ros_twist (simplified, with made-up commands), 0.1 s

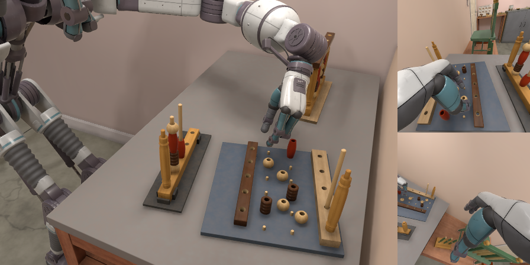R 643 -391 512, 0 0 -100, 100 0 0, 119, tips 21 -14 152, 30 130 154, 6 130 155. L 829 66 109, -32 -20 -92, -54 84 0, 23, tips 21 -28 153, 22 -88 155, 8 -54 93. Base. Camera 1012 -674 627, -38 73 -57, 89 46 0

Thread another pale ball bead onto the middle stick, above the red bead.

right_twist: {linear: {x: 0.000, y: 0.000, z: 0.000}, angular: {x: 0.00, y: 0.00, z: 0.00}}
right_gripper: {position: 0.119}
right_thumb: {thumb_x: 0.000, thumb_y: 0.000, thumb_z: 0.000}
right_index: {index_x: 0.000, index_y: 0.000, index_z: 0.000}
right_middle: {middle_x: 0.000, middle_y: 0.000, middle_z: 0.000}
left_twist: {linear: {x: 0.061, y: 0.012, z: -0.091}, angular: {x: 0.04, y: -0.05, z: -0.29}}
left_gripper: {position: 0.023}
left_thumb: {thumb_x: 0.000, thumb_y: 0.000, thumb_z: 0.000}
left_index: {index_x: 0.000, index_y: 0.000, index_z: 0.000}
left_middle: {middle_x: 0.000, middle_y: 0.000, middle_z: 0.000}
cmd_vel: {linear: {x: 0.000, y: 0.000}, angular: {z: 0.00}}
